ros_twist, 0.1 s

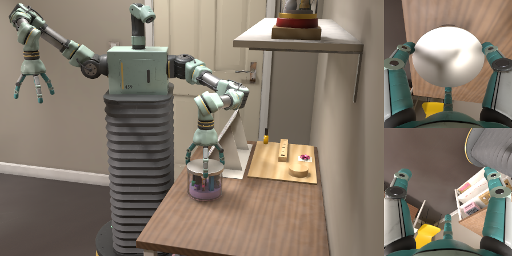R 354 -383 328, 0 0 -100, 0 100 0, 142, tips 0 -82 147, 71 41 147, -71 41 147. L 575 300 118, 0 0 -100, -49 87 0, 132, tips 0 76 147, 65 -36 147, -63 -36 148. Base. Camera 1986 242 730, -95 1 -31, 0 100 1

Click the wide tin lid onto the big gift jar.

right_twist: {linear: {x: -0.003, y: -0.004, z: 0.000}, angular: {x: 0.00, y: 0.00, z: 0.00}}
right_gripper: {position: 0.142}
right_thumb: {thumb_x: 0.000, thumb_y: 0.000, thumb_z: 0.000}
right_index: {index_x: 0.000, index_y: 0.000, index_z: 0.000}
right_middle: {middle_x: 0.000, middle_y: 0.000, middle_z: 0.000}
left_twist: {linear: {x: -0.002, y: -0.001, z: -0.021}, angular: {x: 0.00, y: 0.00, z: 0.00}}
left_gripper: {position: 0.117}
left_thumb: {thumb_x: 0.000, thumb_y: 0.000, thumb_z: 0.000}
left_index: {index_x: 0.000, index_y: 0.000, index_z: 0.000}
left_middle: {middle_x: 0.000, middle_y: 0.000, middle_z: 0.000}
cmd_vel: {linear: {x: 0.000, y: 0.000}, angular: {z: 0.00}}
